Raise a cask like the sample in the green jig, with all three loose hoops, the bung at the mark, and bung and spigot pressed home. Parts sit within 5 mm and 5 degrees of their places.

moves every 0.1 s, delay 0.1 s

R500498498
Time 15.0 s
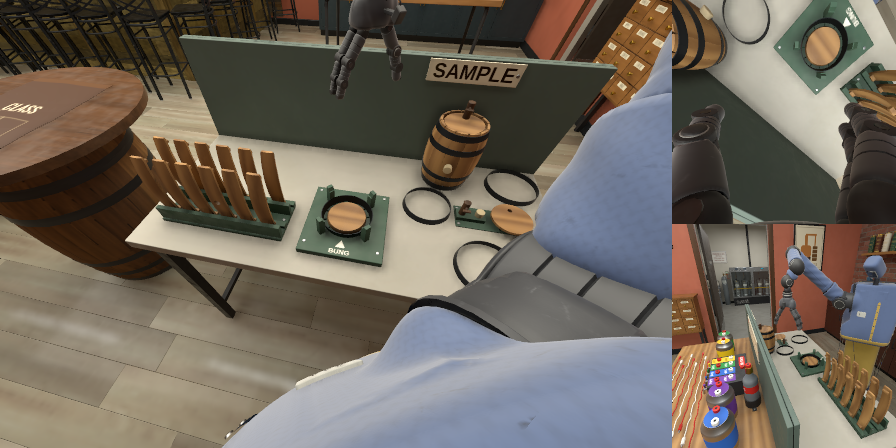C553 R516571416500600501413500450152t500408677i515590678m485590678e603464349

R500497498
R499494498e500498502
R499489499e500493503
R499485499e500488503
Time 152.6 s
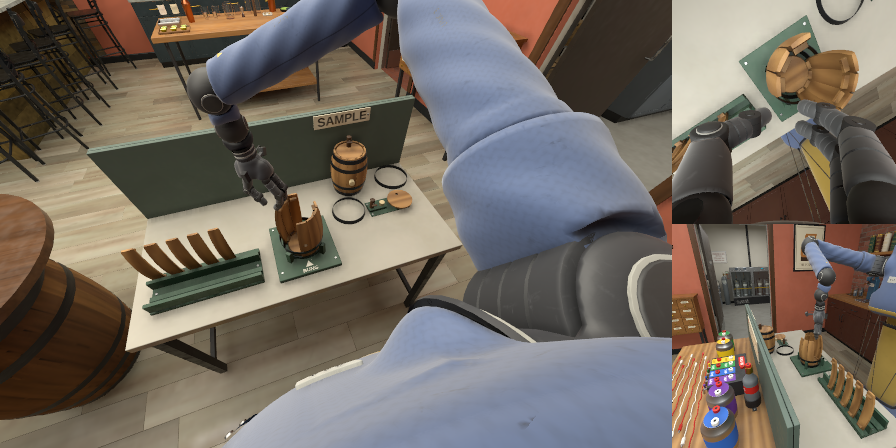C553 R436652387515599496591485462032t500472677i515527678m485527678e521519393

R449501484499531502500e465517497
R450504486499530501500
R450507486499531501500
R451508486499530500500
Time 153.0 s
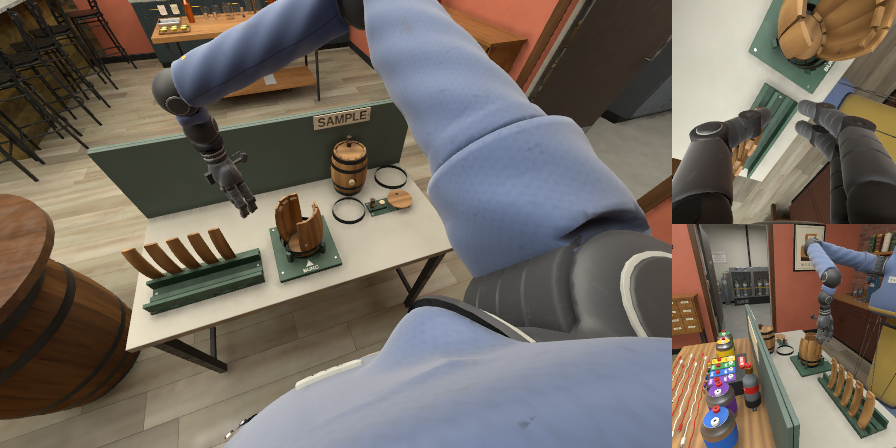C553 R415653381510599489565485426032t500472677i515527678m485527678e507527392

R452510485498527500500
R455511485498523500500e465517491
R464510488499517500500e469503489
R474506491500511500500e477501491
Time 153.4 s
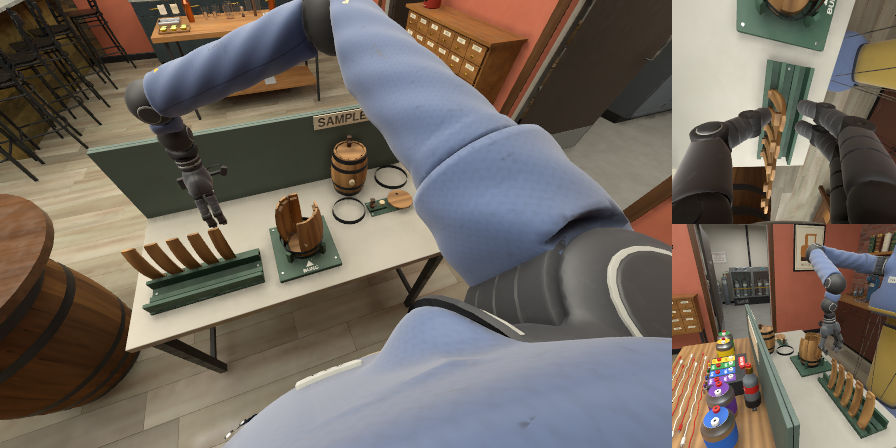C553 R397659375507598483536482409032t500472677i515527678m485527678e493533387

R487502495500505500500
hold
hold
hold
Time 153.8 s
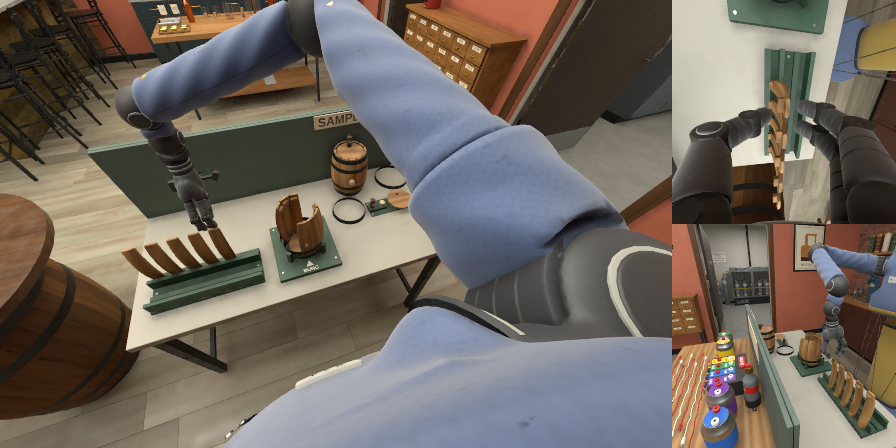C553 R393659375506598483532482407032t500472677i515527678m485527678e490533387

hold
hold
R500509496501501500500
R501519494
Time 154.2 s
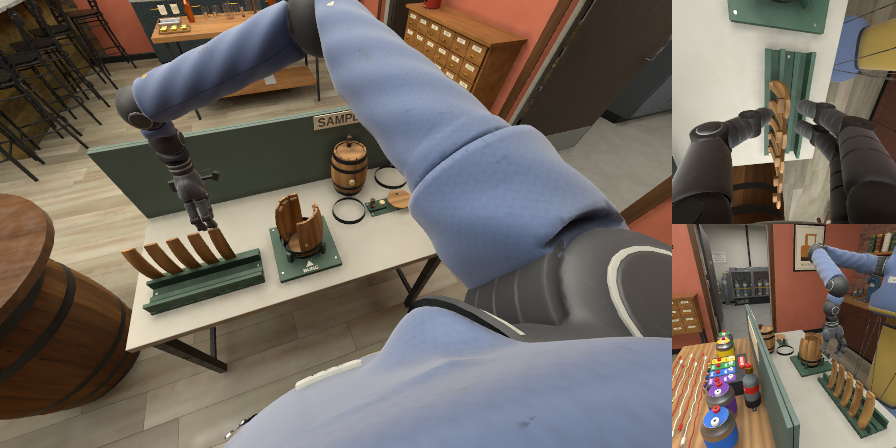C553 R393661374506598483532482407032t500472677i515527678m485527678e490534387

R502526493501500500500
R502527494
R502526493
R502523493t500504500i500496500m500496500
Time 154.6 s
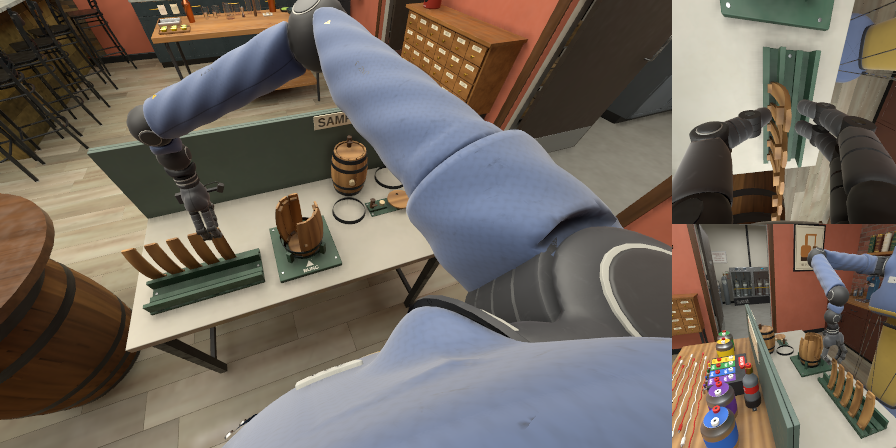C553 R394672372506598484532483407032t500472677i515527678m485527678e489542387

R502518492t500511500i500489500m500489500
R502513492t500506498i500495499m500496499
R501506494t500502500i500497500m500498500
Rt500501500i500498500m500499500
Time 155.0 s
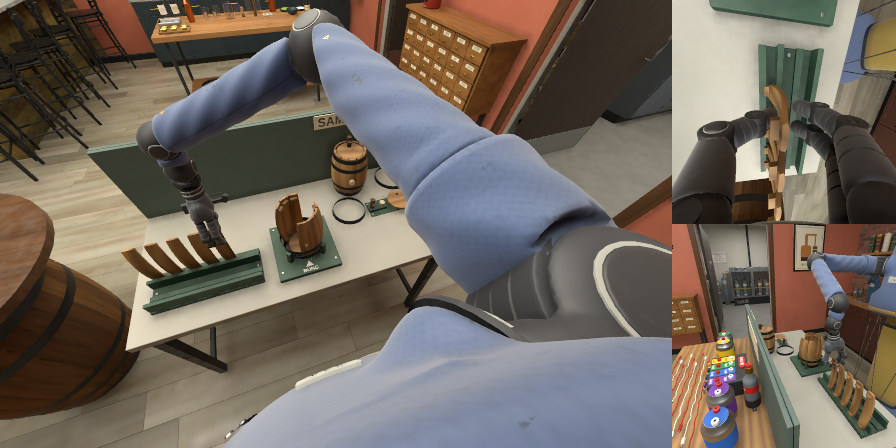C553 R395679370506598484532483407019t500479676i515520678m485521677e488546387

Rt500510497i500491498m500492498
R500499499t500502500i500497500m500498500
Rt500503500i500495500m500496500
Rt500500502i500497501m500498501
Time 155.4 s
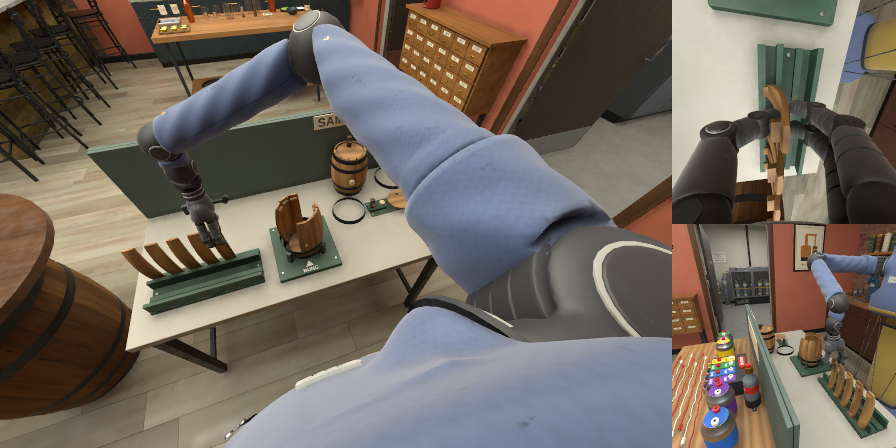C553 R395679370506599484532483407011t500483675i515516678m485517677e488546388

Rt500502501m500497501
Rt500503501i500495500m500496501
Rt500499500i500495500m500496500
Rt500502499i500498499m500498499
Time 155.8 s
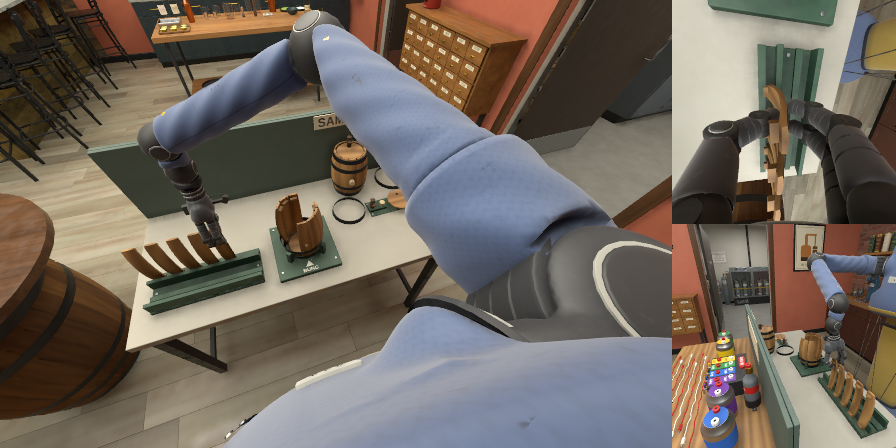C553 R395679370506599484532483407006t500484677i515512679m485514679e488546388

Rt500511495i500492496m500492496
Rt500521491i500487494m500487494
Rt500524488i500483492m500484492
Rm500484493
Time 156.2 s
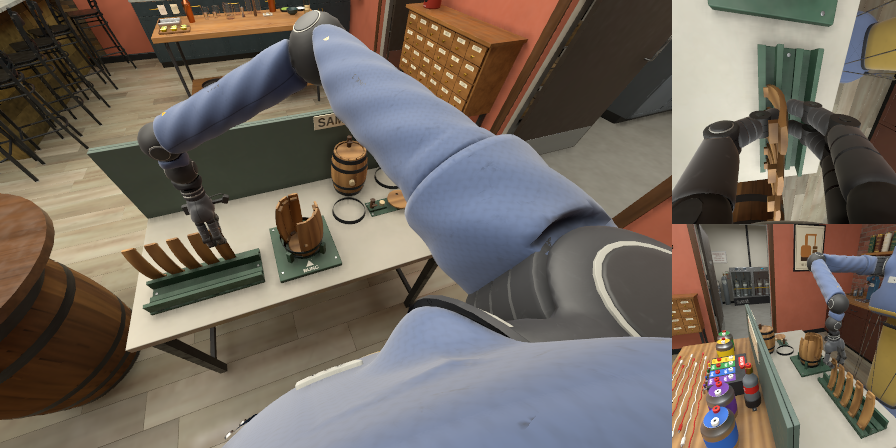C553 R395679370506599484532483407003t500486676i515511678m485513677e488546387

Ri500482492m500483493
hold
Rt500522489
hold
R499493498
R499482499
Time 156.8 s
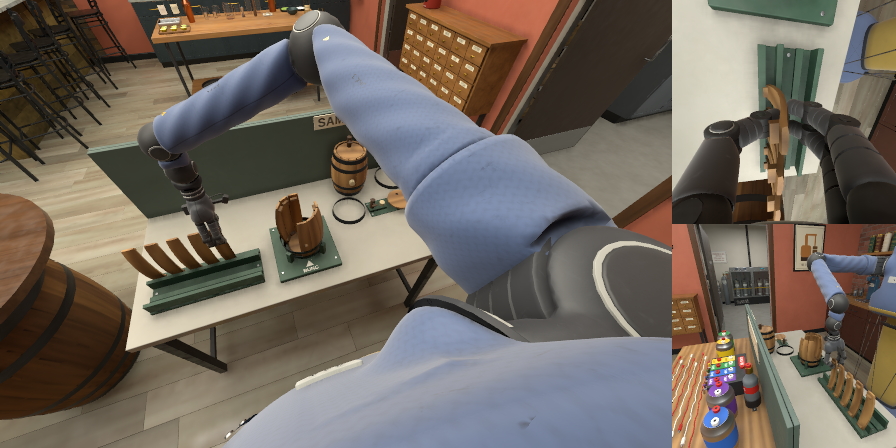C553 R395678370506599484532483407003t500486676i515511678m485513677e489546387

R500468499e504480500
R501456499499500500500e507472500
R511453501499501500500
R527461503
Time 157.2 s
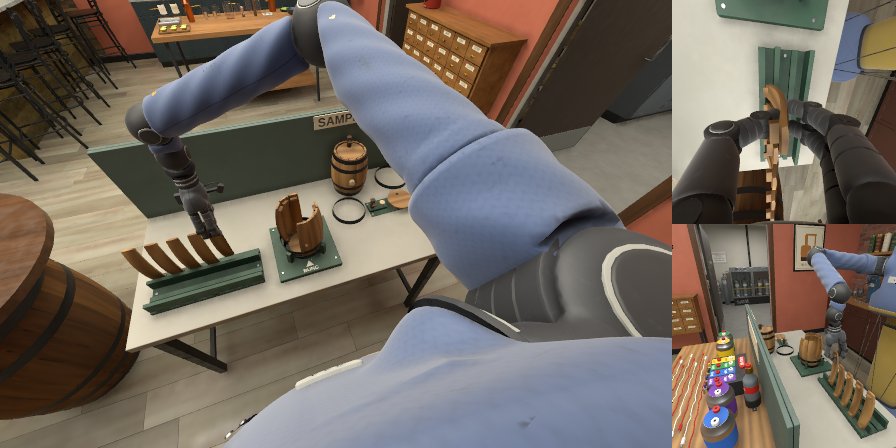C553 R397662370505598484531483407003t500486676i515511678m485513677e494535388

R539475505499508499500
R541487506499521499500
R539495506499533499500
R535498505499538500500e556516514
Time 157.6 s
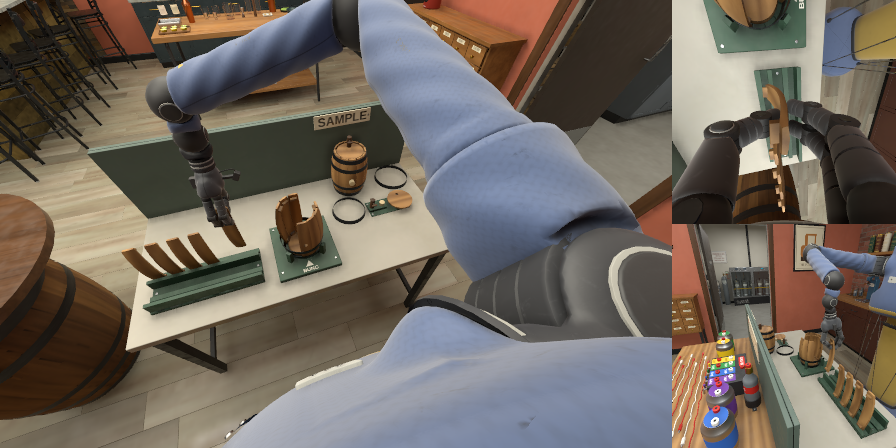C553 R413655373501598482504482402003t500486676i515511678m485513677e515535395

R531498503499539500500e555514511
R530498503499540500500
R530499503499540499500
R531499504500540499500
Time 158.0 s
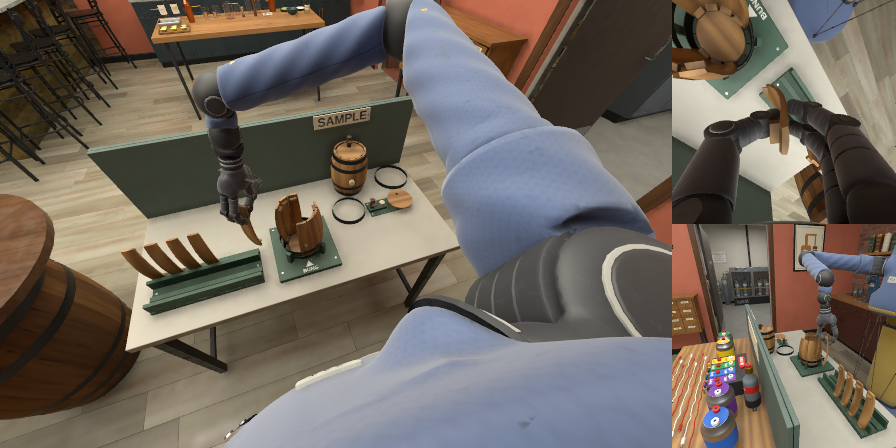C553 R426655375490598484450481416003t500486676i515511678m485513677e538541399

R530499504500540500500e548512501
R529499504500538500500e543509499
R526498504500534500500e537508498
R520498502500527500500
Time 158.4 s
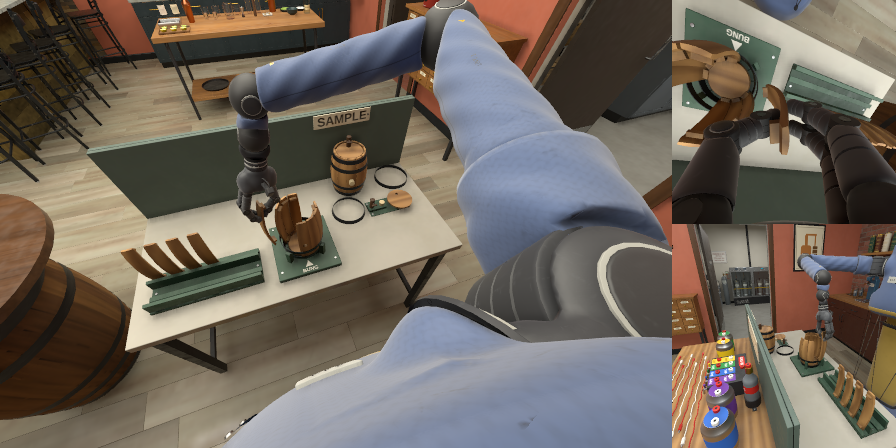C553 R438655378483598492413481455003t500486676i515511678m485513677e556544399

R512499501499517499500
R505500499499507499500
R500499499
R499498498501500500500
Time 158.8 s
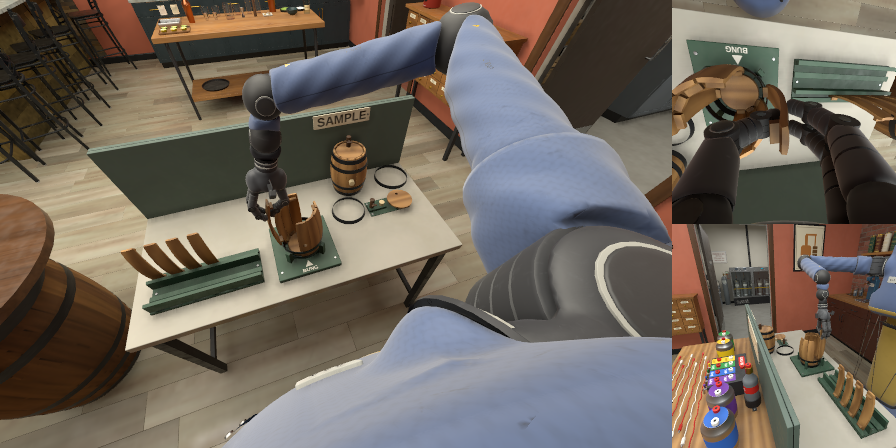C553 R441655379482598493407481469003t500486676i515511678m485513677e560546399

hold
R500498498
hold
hold
hold
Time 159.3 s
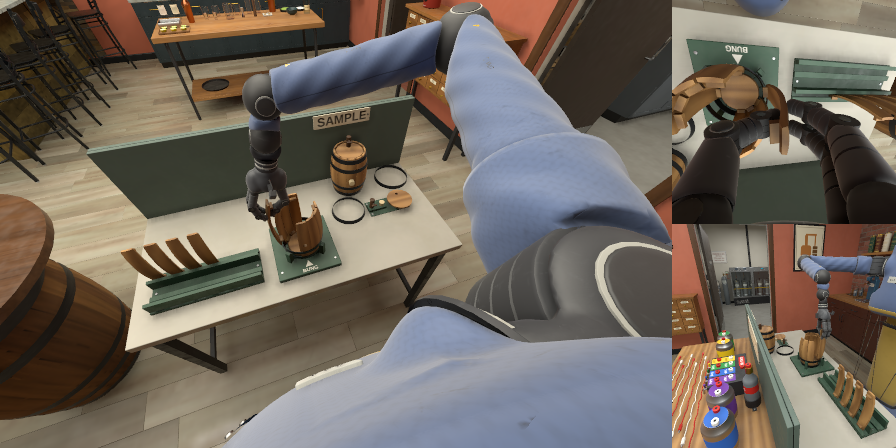C553 R441655379482598494407481469003t500486676i515511678m485513677e560545399

R502502509500501501500
R505507519499502501500
R506517518499502501500
R504526511500502501500e507516500
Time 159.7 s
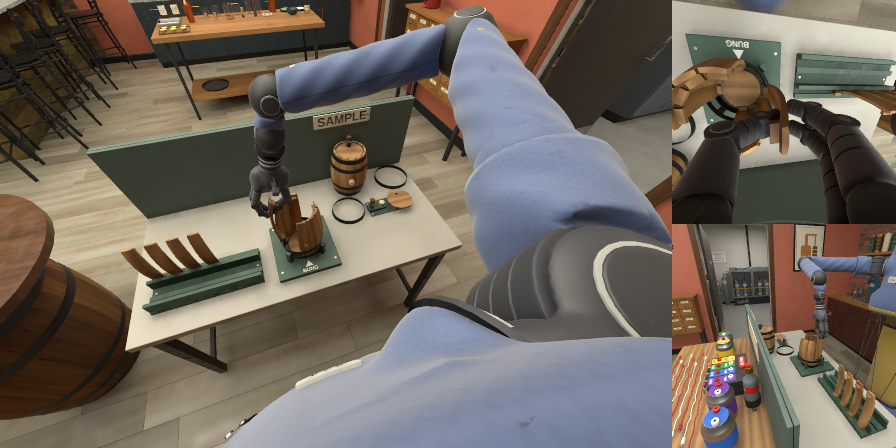C553 R443659385481598493406480471003t500486676i515511678m485513677e563548398

R501529504e503517501
R500527500e500516501
R500522499
R500518499
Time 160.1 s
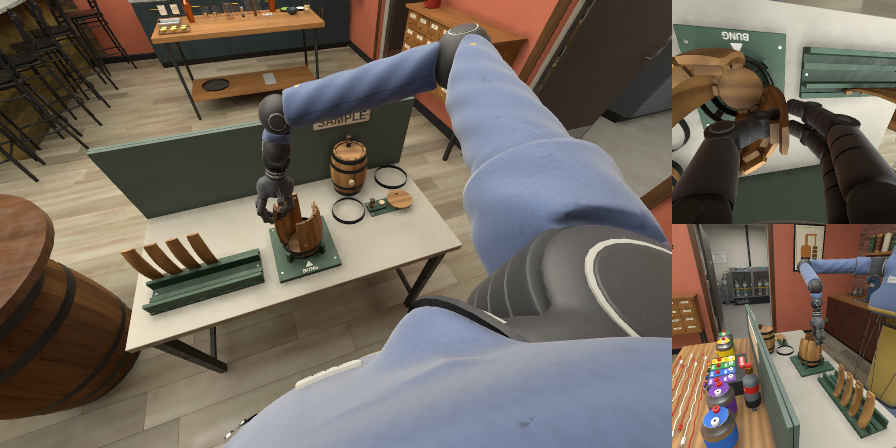C553 R443671386480598494406479472003t500486676i515511678m485513677e563555398

R501516499
R500514499
R500508499
hold
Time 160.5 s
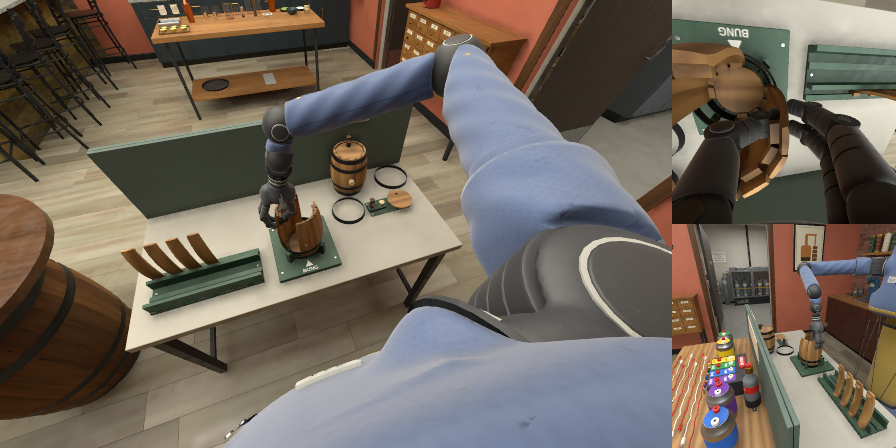C553 R443677386480598494406479472003t500486676i515511678m485513677e562558398

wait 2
Rt500511495i500491496m500491496
Rt500499500i500499500m500499500
Rt500498500i500501500m500501500
Rt500497500i500503500m500503500
